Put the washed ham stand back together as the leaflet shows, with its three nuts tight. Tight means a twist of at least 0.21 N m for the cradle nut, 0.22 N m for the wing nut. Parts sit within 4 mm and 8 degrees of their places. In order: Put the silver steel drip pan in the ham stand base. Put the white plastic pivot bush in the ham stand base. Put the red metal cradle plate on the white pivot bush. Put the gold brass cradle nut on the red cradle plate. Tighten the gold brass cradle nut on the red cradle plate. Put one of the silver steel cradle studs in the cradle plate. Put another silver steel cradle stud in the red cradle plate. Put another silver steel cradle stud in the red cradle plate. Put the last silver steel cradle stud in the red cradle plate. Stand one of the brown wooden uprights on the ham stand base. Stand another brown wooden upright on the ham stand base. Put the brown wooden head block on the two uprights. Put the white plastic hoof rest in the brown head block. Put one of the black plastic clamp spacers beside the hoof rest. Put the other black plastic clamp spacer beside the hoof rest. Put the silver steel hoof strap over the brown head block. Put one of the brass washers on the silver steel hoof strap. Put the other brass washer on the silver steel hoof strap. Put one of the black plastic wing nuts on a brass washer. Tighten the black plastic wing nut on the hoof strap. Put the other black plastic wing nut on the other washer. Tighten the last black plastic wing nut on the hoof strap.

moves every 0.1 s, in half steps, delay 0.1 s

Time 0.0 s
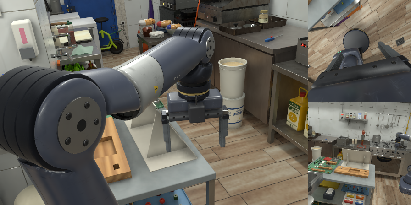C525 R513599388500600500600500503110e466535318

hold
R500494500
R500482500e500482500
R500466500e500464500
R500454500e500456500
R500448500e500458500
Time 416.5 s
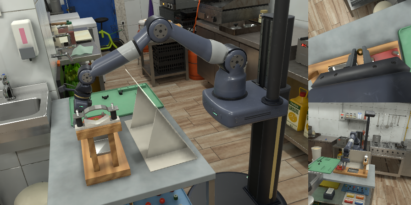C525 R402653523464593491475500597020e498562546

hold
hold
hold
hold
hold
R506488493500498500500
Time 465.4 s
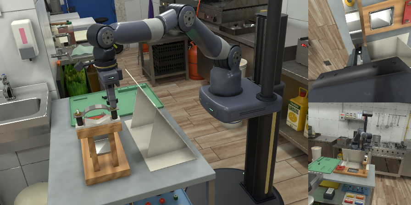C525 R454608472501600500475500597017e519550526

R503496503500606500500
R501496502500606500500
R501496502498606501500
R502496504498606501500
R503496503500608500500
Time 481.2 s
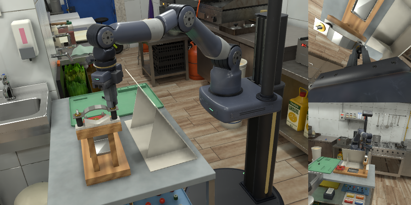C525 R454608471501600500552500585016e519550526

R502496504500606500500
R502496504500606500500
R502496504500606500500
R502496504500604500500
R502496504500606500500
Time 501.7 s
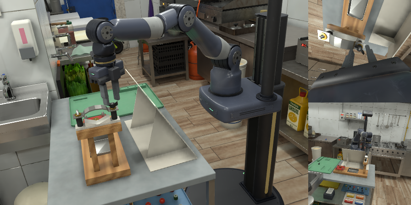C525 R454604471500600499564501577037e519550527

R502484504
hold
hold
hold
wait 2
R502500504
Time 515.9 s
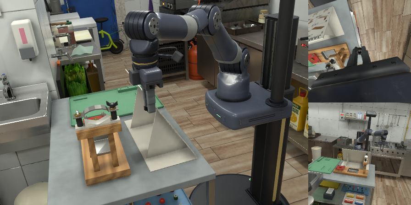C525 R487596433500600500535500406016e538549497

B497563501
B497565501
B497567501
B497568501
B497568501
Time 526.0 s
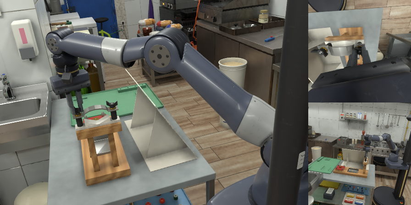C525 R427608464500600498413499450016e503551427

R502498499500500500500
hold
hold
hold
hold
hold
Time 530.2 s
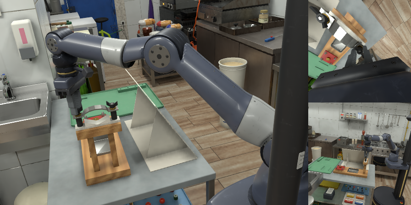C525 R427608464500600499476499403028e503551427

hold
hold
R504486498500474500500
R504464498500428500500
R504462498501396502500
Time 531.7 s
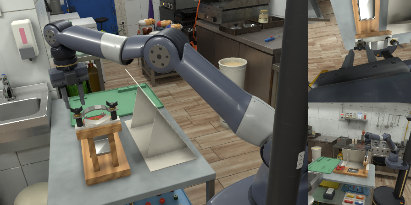C525 R427602464500600499590500543037e503551426

R504498498500384500500
R504498498500384500500
R504498500501384502500
R502510499501382502500
R502532499500384500500
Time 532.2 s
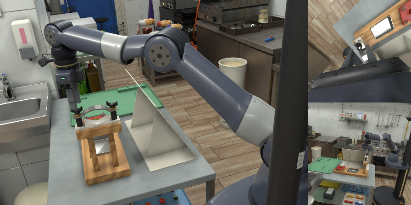C525 R427603464499600499490501599037e503551426

R502536499500410500500
R504518500500458500500
R504500500501490502463
hold
hold
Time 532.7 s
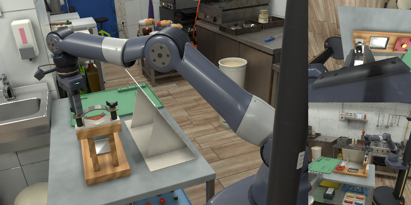C525 R427608464499600499442501581027e503550427

hold
hold
hold
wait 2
R504498498500544500500
R504498498499590498500
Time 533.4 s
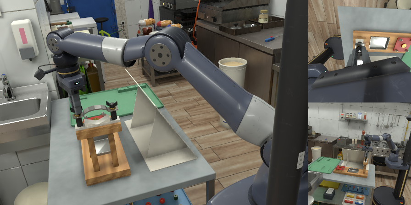C525 R427608464499600499442501581016e503550426

R502498499499604498500
R502498499500604500500
R504498498500606500500
R504498498500606500500
R504498498499606498500
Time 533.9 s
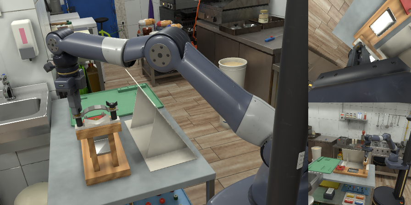C525 R427608464499600499521501598016e503550426

R504498498499606498500
R504498498500604500500
R504498498500606500500
R504498498500604500500
R502498499500604500500
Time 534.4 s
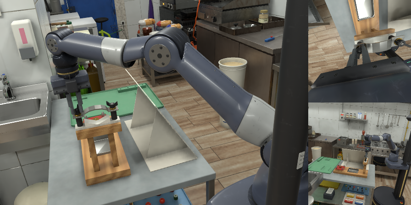C525 R427608464500600500597500525016e503551426

R504498498500604500500
R504498498498606501500
R504498498500606500500
R504498500499606498500
R504498498500604500500
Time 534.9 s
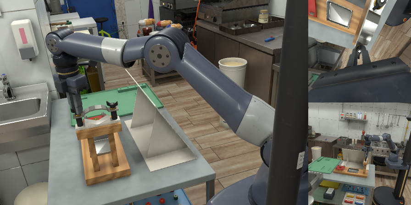C525 R427608464500600499573499432016e503551426

R504498498500606500500
R504498498499604498500
R502498499499598498500
R504498498500562500500
R504496498500522500500
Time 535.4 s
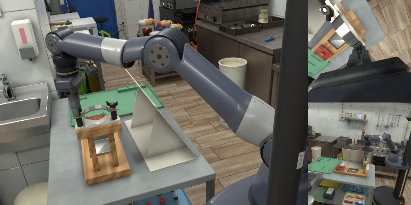C525 R427608464500600499493499400016e503551427

hold
hold
hold
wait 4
R504496498500500500521
hold
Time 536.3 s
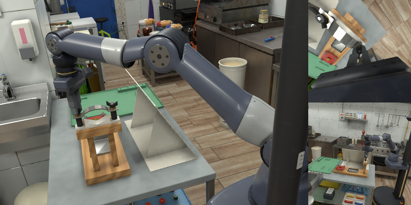C525 R427608464500600499475499403016e503551427

hold
R504498498
hold
hold
R504486498500474500500
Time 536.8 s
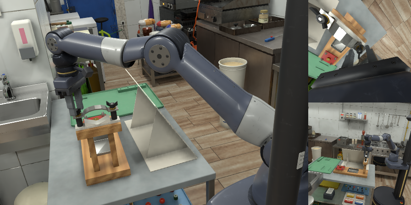C525 R427608464500600499475499403037e503551427

R504464498500430500500
R504460498501402502500
R504480500501392502500
R504494500500392500500
R502498499500392500500
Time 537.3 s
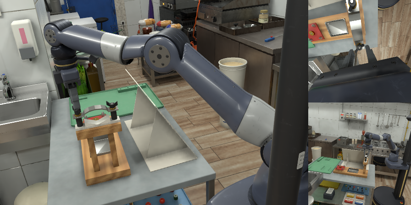C525 R427602464500600499549499413037e503551426

R502498499500392500500
R504498498500390500500
R504498498499392503500
R504498498499390503500
R504498500501390502500
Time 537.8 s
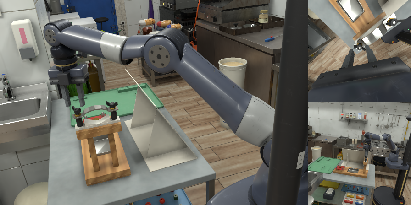C525 R427602464500600499600500499037e503551427

R502498499500390500500
R502498499500392500500
R502500499501392502500
R504498498501392502500
R504498498501390502500
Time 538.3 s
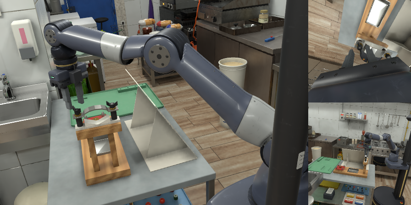C525 R427602464499600499551501586037e503551427

R504498498501390502500
R504496500501390502500
R504496500500392500500
R502498499502392499500
R502500499501390502500
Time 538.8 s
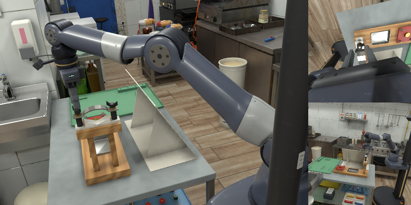C525 R427602464500600498451501587037e503551427

R504498498501390502500
R504498498501390502500
R504498498501390502500
R504498498501392502500
R504498498501392502500
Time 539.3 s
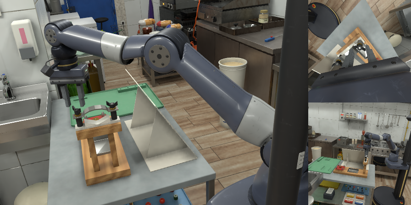C525 R427602464499600498400499502037e503551427

R502510499500390500500
R502532499500390500500
R502536499501416502500
R504516500501460502500
R504502500500490500463
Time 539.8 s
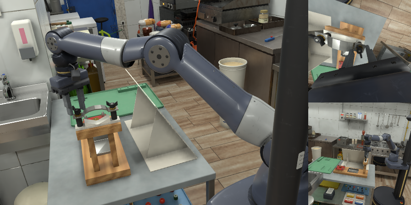C525 R427608464500600498436499423037e503551427

R502498499500500500500
R502498499
hold
hold
hold
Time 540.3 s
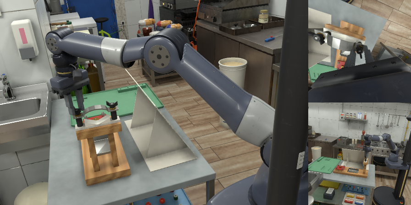C525 R427608464500600498437499422023e503551427

R504498498
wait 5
R504500498
hold
R502500499
hold
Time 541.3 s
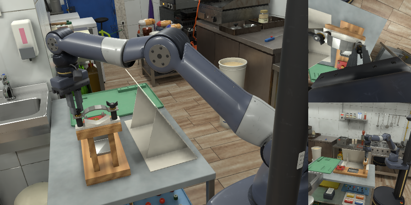C525 R427608464500600498437499422017e503551427

hold
R504500498500544500500
R504500498500586500500
R504500498500602500500
R503500501500604500500
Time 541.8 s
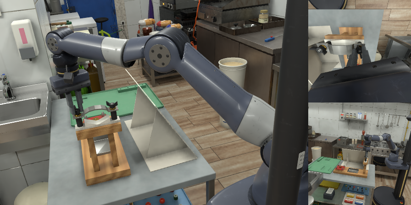C525 R427608464500600498411499454017e503551427

R502500499499604498500
R504500498499602498500
R504500498499604498500
R504500498499604498500
R504500498499602498500
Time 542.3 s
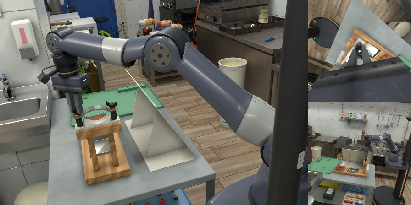C525 R427608464499600499412500548017e503551426

R504500498500602500500
R504500498500602500500
R504500498497602499500
R502500499497604499500
R504498498499600498500
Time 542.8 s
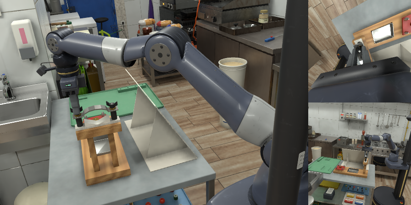C525 R427608464499600499491501600017e503550426

R504498498500602500500
R504498498498602501500
R504498498498602501500
R502498499498604501500
R502498499498602501500
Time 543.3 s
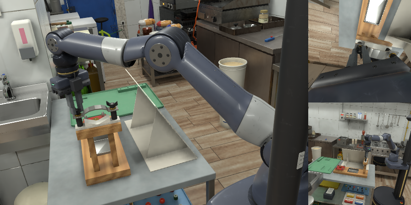C525 R427608464500600500577500563017e503550426

R504498498500602500500
R504498498500604500500
R504498498498602501500
R504498498498602501500
R504498498497602499500
